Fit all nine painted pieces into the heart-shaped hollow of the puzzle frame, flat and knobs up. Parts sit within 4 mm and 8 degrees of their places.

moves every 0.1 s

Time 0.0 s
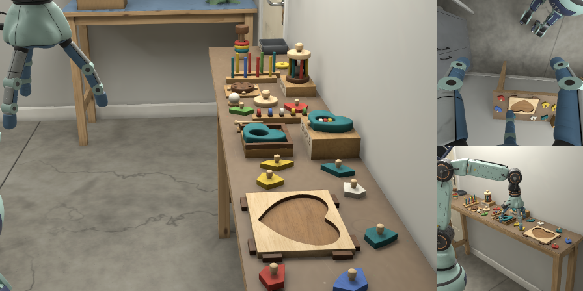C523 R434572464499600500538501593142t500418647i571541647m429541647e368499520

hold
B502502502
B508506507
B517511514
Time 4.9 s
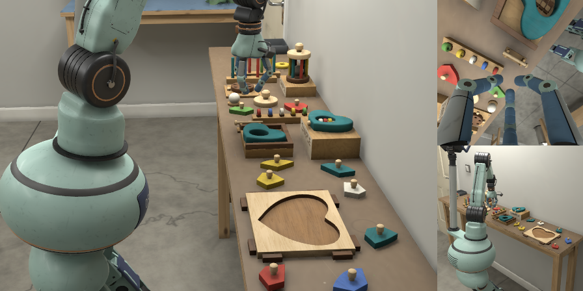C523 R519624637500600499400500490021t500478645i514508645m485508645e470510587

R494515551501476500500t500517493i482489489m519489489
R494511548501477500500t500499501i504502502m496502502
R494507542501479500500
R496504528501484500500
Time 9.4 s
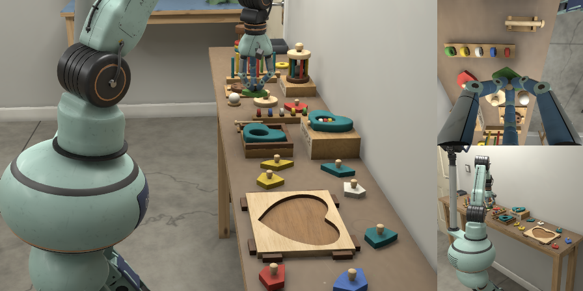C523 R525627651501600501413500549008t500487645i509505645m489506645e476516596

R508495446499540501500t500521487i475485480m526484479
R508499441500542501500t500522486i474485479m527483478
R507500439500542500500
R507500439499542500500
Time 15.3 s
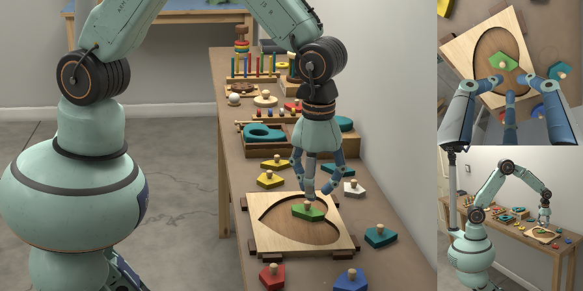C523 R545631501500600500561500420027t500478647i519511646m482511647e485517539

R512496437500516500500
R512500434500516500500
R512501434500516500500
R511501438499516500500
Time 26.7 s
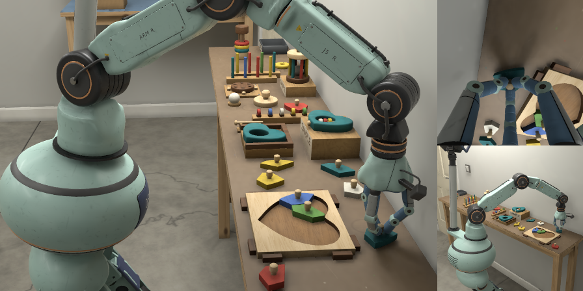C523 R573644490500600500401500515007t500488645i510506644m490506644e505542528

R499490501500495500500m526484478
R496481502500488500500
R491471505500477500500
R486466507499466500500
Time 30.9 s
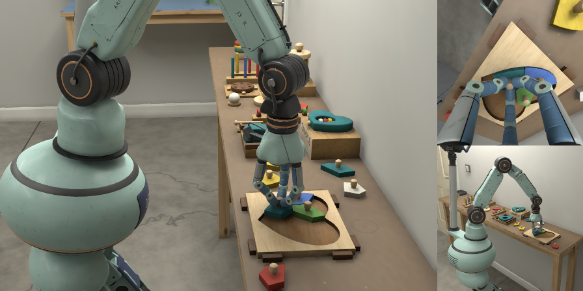C523 R530642512500600500598500522007t500488645i510506644m490506644e480513543

R500504502
hold
Rm525482478
R499501500
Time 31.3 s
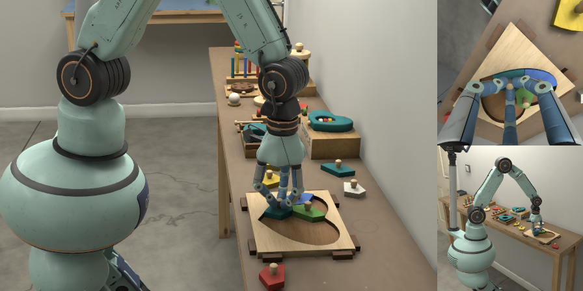C523 R530643513500600499598500522007t500488645i510506644m490506644e481514543

hold
Rt500517490i480488486m520486485
Rt500506497i493495496m507495496
Rt500499500i501500500m499500500
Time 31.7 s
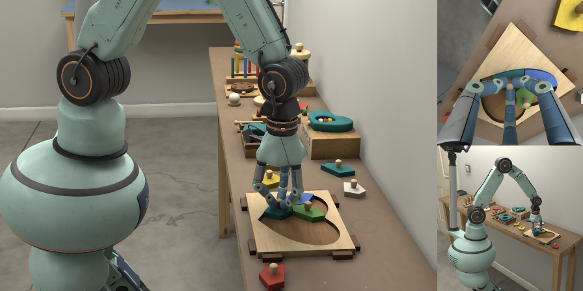C523 R529643513500600499598500522008t500488645i510506645m490506645e481514543

Rt500497500i503501500m498501500
Rt500495500i504502500m496502500
Rt500493501i506503501m494503501
Ri506504501m493504501
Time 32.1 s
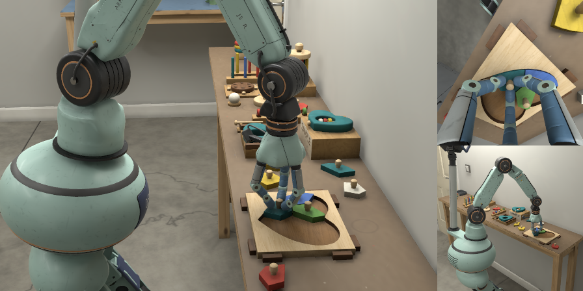C523 R529643513500600500598500522018t500482646i514508645m486508645e481514543

Ri504503501m496503501
hold
hold
R500495500i501500501
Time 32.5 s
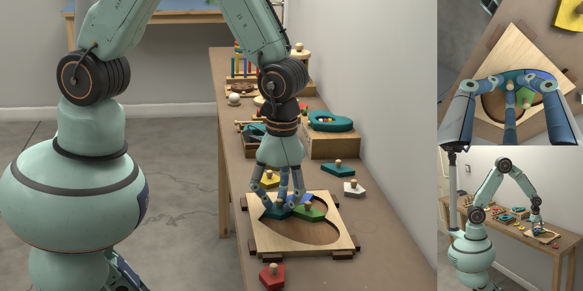C523 R529643513500600500598500522026t500479646i518511646m482511646e481514543

R501489501500498500500t500501500
R505478503500491500500t500499500
R510470505500481500500
R518473510500469500500t500499500
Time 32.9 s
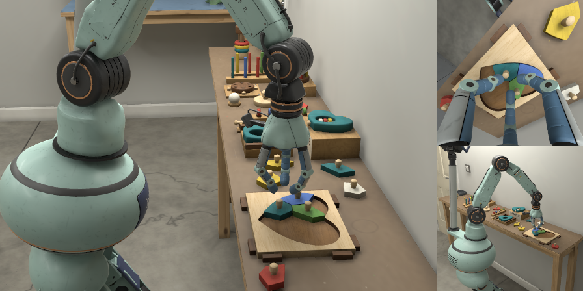C523 R532633515500600499591500541027t500478646i519511647m482511646e477511546

R525483514500460500500
R529492516500457500500
R531498517500456500500
R530500517500456500500
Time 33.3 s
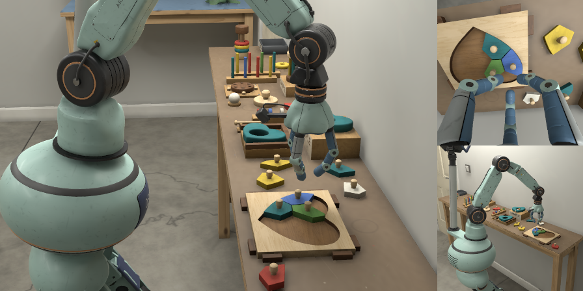C523 R545630522500600499548501588027t500478646i519511647m482511646e480512548

R530500517500456500500
R530500517501456500500
R529500516501456500500
R530500516500456499500
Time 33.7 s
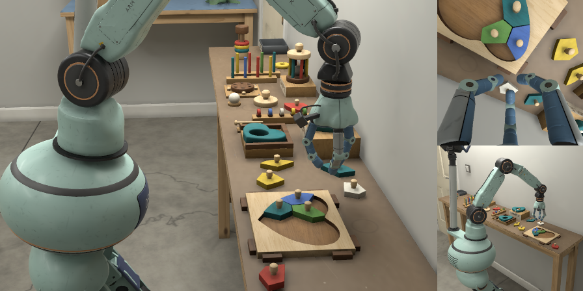C523 R558629529499600500484500599027t500478646i519511647m482511646e488517550

R530500517500456499500
R528500516500457499500
R525501514500460499500
R517500510500469499500
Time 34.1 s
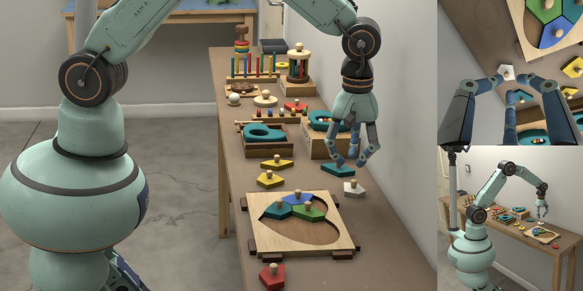C523 R569630535500600500430500572027t500478646i519511647m482511646e495522551

R510500505500481499500
R504500502500492500500
hold
hold
hold
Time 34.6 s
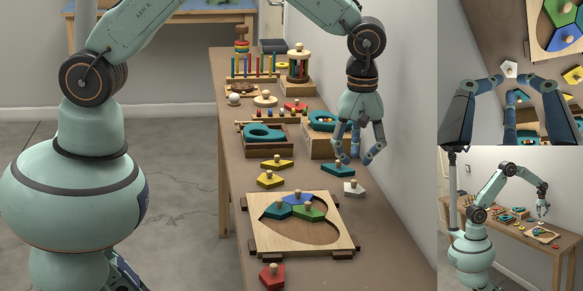C523 R571630536500600500422500563027t500478646i519511647m482511646e496524552

R500508500
R500517500
R500523500
R500525500t500501500i499500500
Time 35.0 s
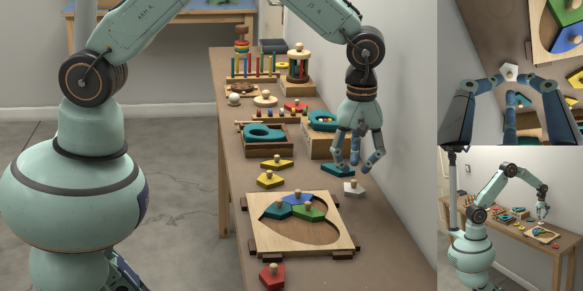C523 R571636536500600500423500563027t500478646i519511647m482511646e499526551

R500522500t500506498i491495496m507495497
R500517500t500504500i496498500m503498500
R500511500t500504501i497498501m502498501
R500506500t500502501i499499502m501499502
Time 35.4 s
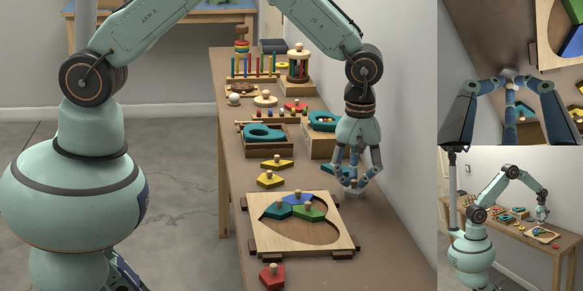C523 R571644536500600500423500563018t500483646i514508646m485509646e502529551

Rt500504498i494497497m505497498
Rt500513494i483490490m517490491
Rt500503499i496497498m504498498
Rt500510496i487493493m513493493
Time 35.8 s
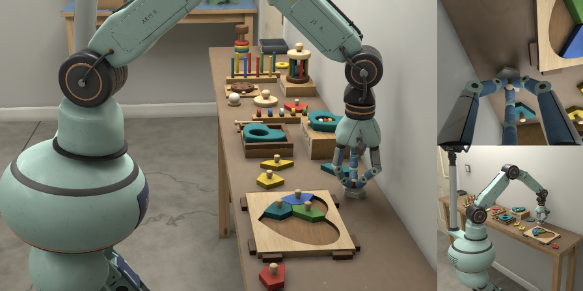C523 R571644536500600500423500563009t500486645i510506645m489506645e502530551

Rt500520489i476487483m524487483
Rt500523485i472484477m528484477
Ri473485478
Rt500522486m527484478
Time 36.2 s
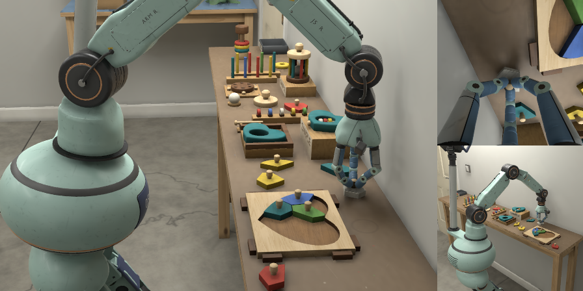C523 R571644536500600500423500563007t500488645i509505644m490506645e502530551

hold
hold
R499494499500502500500
R496487497500507500500
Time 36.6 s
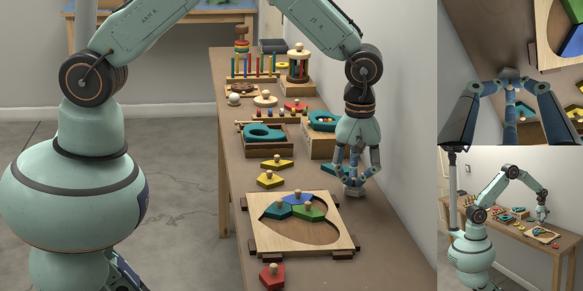C523 R571642536500600500424500565007t500488645i509506644m490507645e501529551

R490475491500519500500
R483467484500532500500
R477473478500540500500
R474485475501543500500
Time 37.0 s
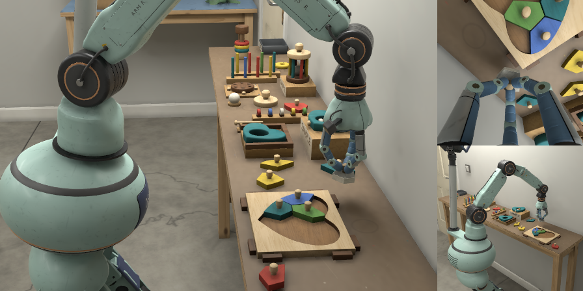C523 R563631528501600500464500593007t500488645i509506644m490507645e493521550

R474494473501544501500
R473498473500544501500
R473500474500544501500
R473500474500545500500
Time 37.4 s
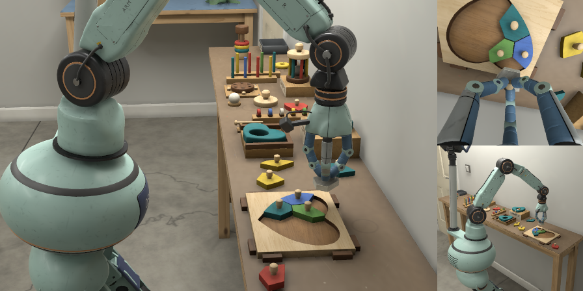C523 R551630517500600500529499596007t500488645i509506644m490507645e486517546

R473501474500544500500
R473500474500543501500
R475501475500543501500
R478503478500541501500
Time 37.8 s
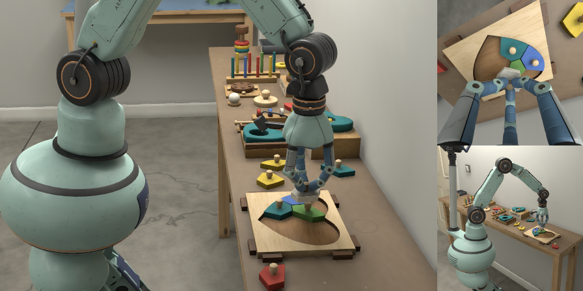C523 R540631506501600500581499558007t500488645i509506644m490507645e481514542

R484511485500530501500
R492519492500518500500
R497519497499508500500
R499513500i474485479m527483478
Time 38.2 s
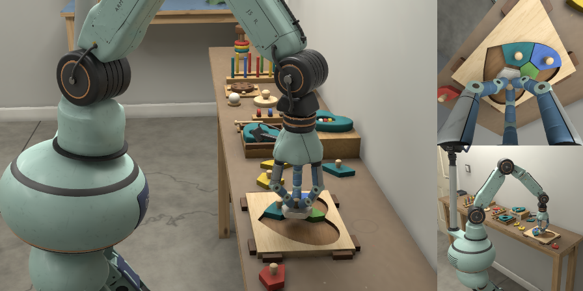C523 R536638503500600500593500537007t500488645i509506644m490507645e482515539

R500506501
R500502500500500500500
hold
hold
hold
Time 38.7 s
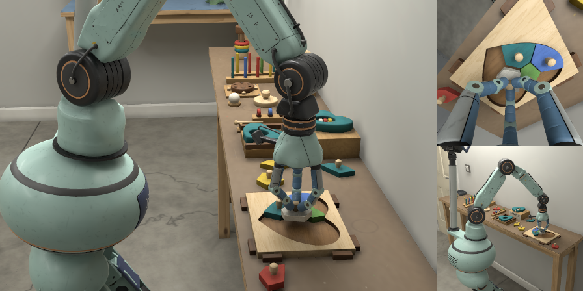C523 R536639503500600500593500537007t500488645i509505644m489506645e483516539

R500502500
R500505500
R499506500
R499506500
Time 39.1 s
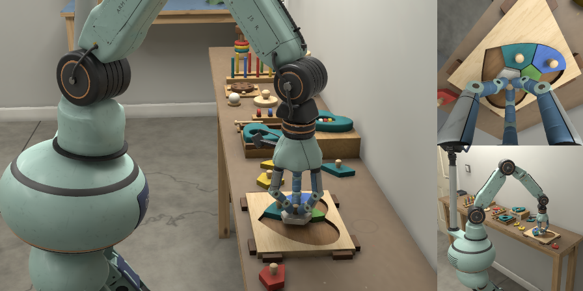C523 R536641503500600500593500537007t500488645i509505644m489506645e484517538

R500505500
R501505501
R501504502
R500503502
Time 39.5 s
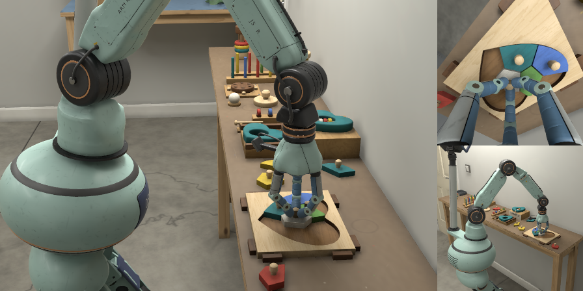C523 R536643503500600500593500537007t500488645i509505644m489506645e485518538

R500502501
hold
R500501500
hold
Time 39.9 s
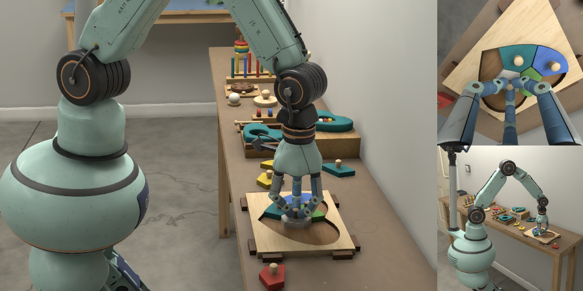C523 R536643503500600500593500537007t500488645i509506644m489506645e485518538

hold
Rt500515491i480489486m520487485
Rt500505498i494497497m506496497
Rt500499500i501501500m499501500
Rt500497500i503502500m497502500
Rt500495500i505503500m496502500
Rt500492501i507504501m494503501
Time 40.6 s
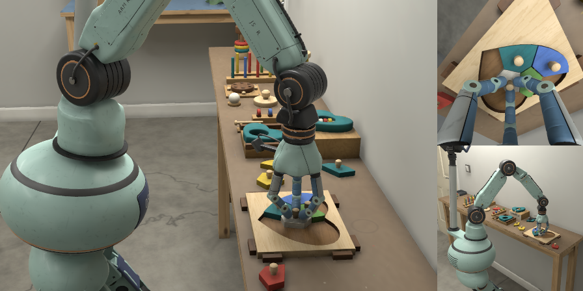C523 R536643503500600500593500537017t500483645i513508645m486509645e485518538

Rt500494501i507503501
Ri504502501
Rt500499501i502501501
hold
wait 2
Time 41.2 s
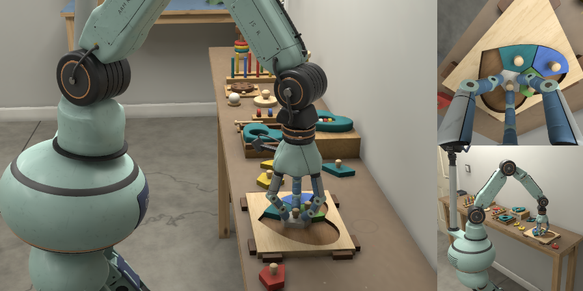C523 R536643503500600500593500537027t500478647i519511647m482511646e485518538

R500490501500499500500
R500479504500497500500
R499470516500490500500
R498468531500482500500
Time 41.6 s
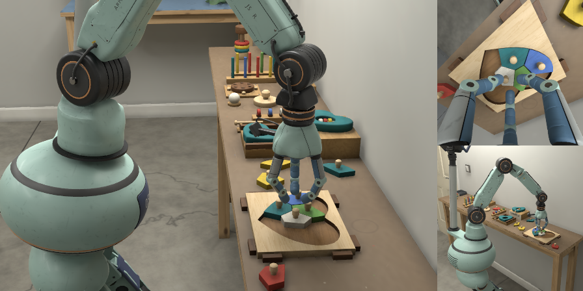C523 R536634508500600500588500547027t500478647i519511647m482511646e481514542

R497478547500475500500
R496492559500472500500
R496499564500470501500
R496500566501470501500
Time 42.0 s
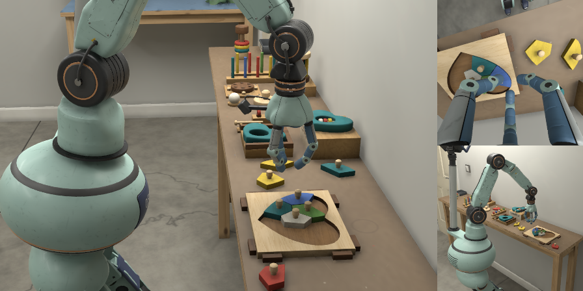C523 R535629533500600499561501579027t500478647i519511647m482511646e474508553

R496501566501470500500
R496501565501470500500
R496500561501470500500
R497500555501472500500
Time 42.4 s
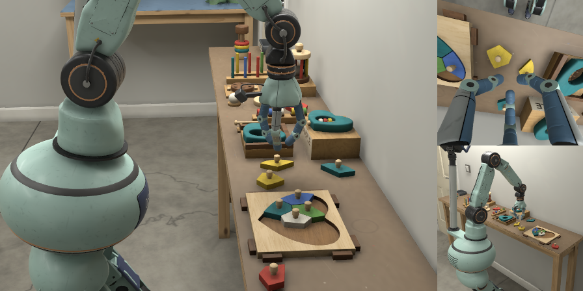C523 R533629561500600499521501598027t500478647i519511647m482511646e470506562

R498501539501479500500
R499501520501488500500
R500500508501494500500
hold
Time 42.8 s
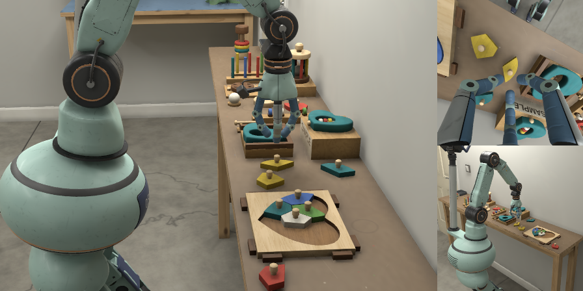C523 R533630569501600500504500600027t500478647i519511647m482511646e470506565

hold
hold
R501509500
R501518500
R501523500
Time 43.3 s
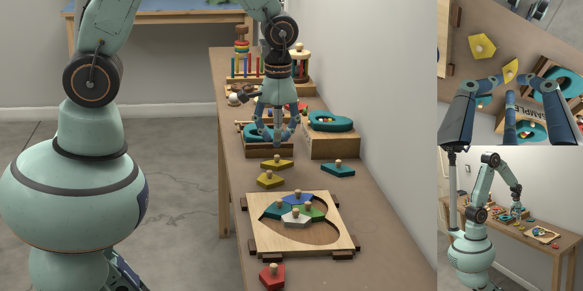C523 R533633569500600500504500600027t500478647i519511647m482511646e473507565

R501524500t500501500
R501521500t500507497i492495496m507496497
R500517500t500505500i496498500m503498501
R500511500t500504501i497498501
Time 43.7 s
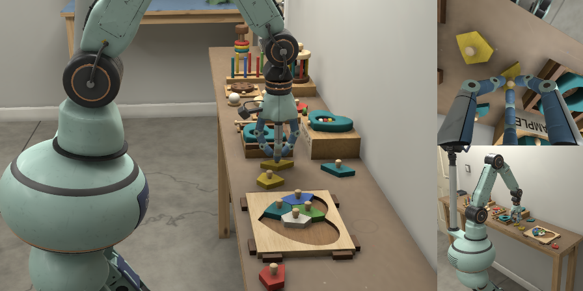C523 R533643569500600500505500600017t500483645i514508645m485509645e479511565

R500506500i499499502m501499502
Rt500505498i494496497m507496497
Rt500513493i484491490m517490490
Rt500505500i497498500m504498500
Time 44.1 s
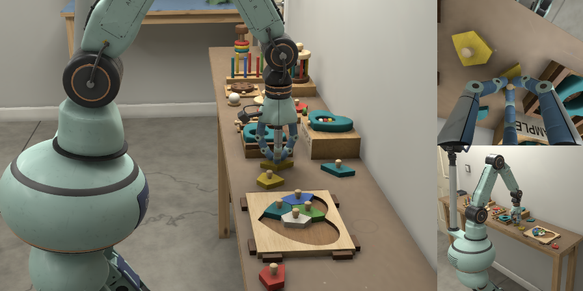C523 R533644569500600500505500600009t500487645i511506645m489506645e481511565

Rt500503499i497498499m504498498
Rt500512494i484491491m516491490
Rt500521486i473485479m527484478
Rt500523485i472484477m528483477
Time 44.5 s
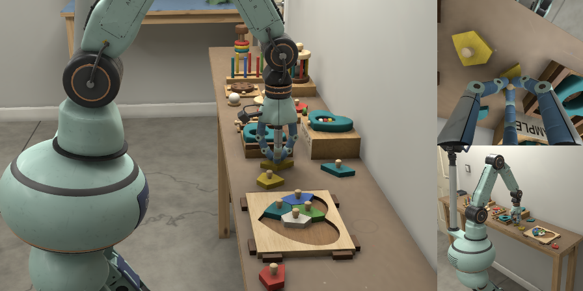C523 R533644569500600500505500600008t500489645i510506645m489506645e481511565

hold
Ri473485478
Rt500521486
hold
R500499500
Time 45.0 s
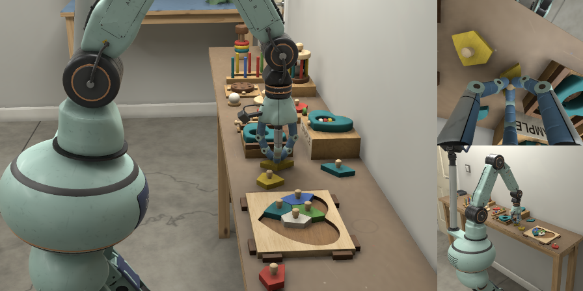C523 R533644569500600500505500600007t500489645i510506645m489506645e481511565

R500494500
R501486499500502500500
R503475492500509501500
R506467482500518500500
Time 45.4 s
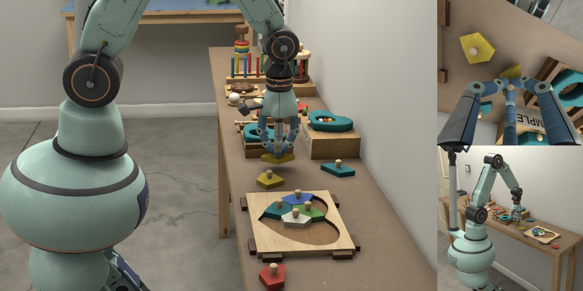C523 R534638568500600500510500599007t500489645i510506645m489506645e476509564

R510474468500530500500
R514486455500539501500
R518496447500543501500
R519499445500543500500
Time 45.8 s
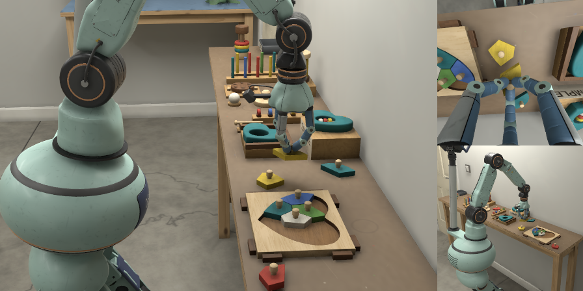C523 R539630550500600500559500581007t500489645i510506645m489506645e475508559

R518500445499543500500
R517500447499543500500
R517501449499542500500
R516503454499539500500
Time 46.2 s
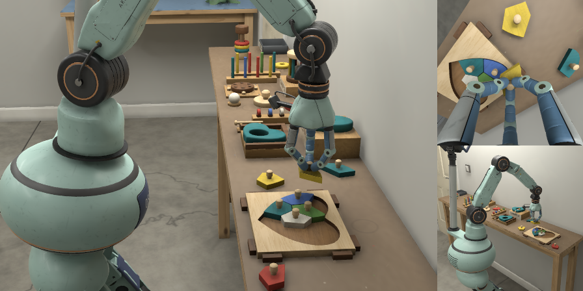C523 R547631527500600500596500529007t500489645i510506645m489506645e482513550

R511511468500529500500
R506518483500518499500
R502519493499508499500
R500514499
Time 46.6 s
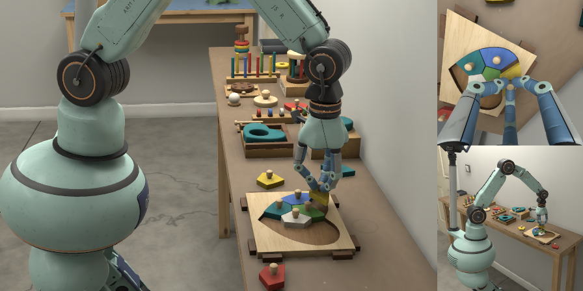C523 R550637517500600500600500498007t500489645i510506645m489506645e488518544

R500507501
R500503501500500500500
hold
hold
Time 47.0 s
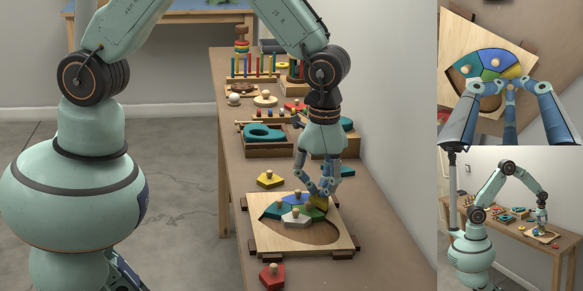C523 R550639517500600500600500498007t500489645i510506645m489506645e489519544

hold
R500502500
R500505500
R499505500i472486477
R499503500
